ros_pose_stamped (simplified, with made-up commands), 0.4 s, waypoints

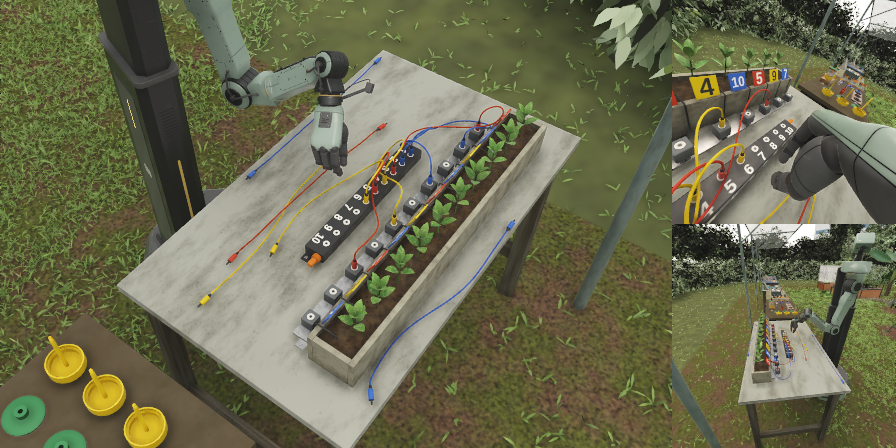R 199 -477 928, 12 -18 -97, -80 -60 1, 7, tips 20 38 149, 21 75 151, 8 53 89, -14 48 80. Base. Camera -545 -1541 2270, 36 52 -77, 83 -56 0
pose: {position: {x: 0.1987, y: -0.4773, z: 0.9285}, orientation: {x: 0.888, y: -0.445, z: 0.098, w: 0.055}}
gripper: {position: 0.0068}
thumb: {thumb_x: 0.0196, thumb_y: 0.0379, thumb_z: 0.1486}
index: {index_x: 0.0207, index_y: 0.0750, index_z: 0.1505}
middle: {middle_x: 0.0083, middle_y: 0.0526, middle_z: 0.0891}
ring: {ring_x: -0.0136, ring_y: 0.0484, ring_z: 0.0799}
base: {forward: 0.0000, left: 0.0000, turn_left: 0.000}

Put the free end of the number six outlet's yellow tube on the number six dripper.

pose: {position: {x: 0.1381, y: -0.4909, z: 0.9155}, orientation: {x: 0.961, y: -0.270, z: -0.067, w: -0.010}}
gripper: {position: 0.0075}
thumb: {thumb_x: 0.0189, thumb_y: 0.0372, thumb_z: 0.1486}
index: {index_x: 0.0206, index_y: 0.0750, index_z: 0.1505}
middle: {middle_x: 0.0083, middle_y: 0.0526, middle_z: 0.0892}
ring: {ring_x: -0.0136, ring_y: 0.0484, ring_z: 0.0800}
base: {forward: -0.0005, left: 0.0000, turn_left: 0.000}
